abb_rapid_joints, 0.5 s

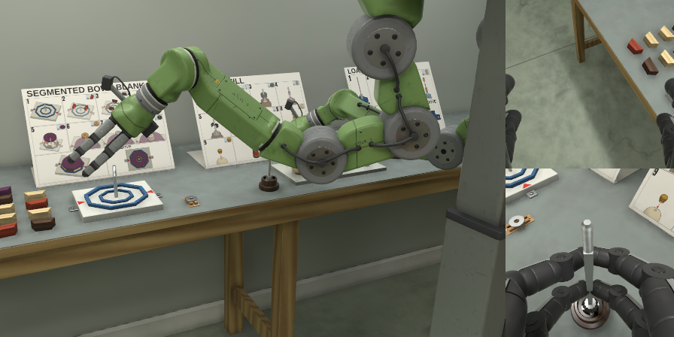R joints -18 -13 49 72 41 -67 81, 607 66 112, 61 55 -57, 67 -74 0, 0, tips 18 -6 141, 18 3 142, -18 7 146, -18 -8 146. L joints 53 -23 81 70 27 -96 121, 406 636 255, 43 61 -67, 82 -58 0, 126, tips 18 74 147, 18 -74 147, -18 -74 147, -18 74 147. Torso joints 704. Base. Camera -634 949 603, 78 -52 -34, -55 -83 2
T_ROB_R: MoveAbsJ [-18.5,-12.7,48.7,71.5,41.5,-66.7,80.9], vmax, fine, tool0;
T_ROB_R: g_MoveTo 0.0;
T_ROB_R: Set_thumb [18.4,-5.7,140.8];
T_ROB_R: Set_index [18.4,3.3,141.6];
T_ROB_R: Set_middle [-18.4,6.7,146.1];
T_ROB_R: Set_ring [-18.4,-7.6,145.9];
T_ROB_L: MoveAbsJ [52.6,-23.3,81.2,70.1,27.1,-95.6,120.6], vmax, fine, tool0;
T_ROB_L: g_MoveTo 126.1;
T_ROB_L: Set_thumb [18.4,73.9,146.6];
T_ROB_L: Set_index [18.4,-74.0,146.6];
T_ROB_L: Set_middle [-18.4,-74.0,146.6];
T_ROB_L: Set_ring [-18.4,74.0,146.6];
Set_torso [704.3];
Set_base [0.0,0.0,0.0];

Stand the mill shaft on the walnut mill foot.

T_ROB_R: MoveAbsJ [-18.5,-12.7,48.2,71.2,41.4,-65.9,80.3], vmax, fine, tool0;
T_ROB_R: g_MoveTo 2.5;
T_ROB_R: Set_thumb [18.4,-12.3,143.6];
T_ROB_R: Set_index [18.4,8.8,145.0];
T_ROB_R: Set_middle [-18.4,-0.3,143.4];
T_ROB_R: Set_ring [-18.4,-1.6,143.7];
T_ROB_L: Set_thumb [18.4,74.0,146.6];
T_ROB_L: Set_index [18.4,-74.1,146.5];
T_ROB_L: Set_middle [-18.4,-74.1,146.5];
T_ROB_L: Set_ring [-18.4,74.1,146.5];
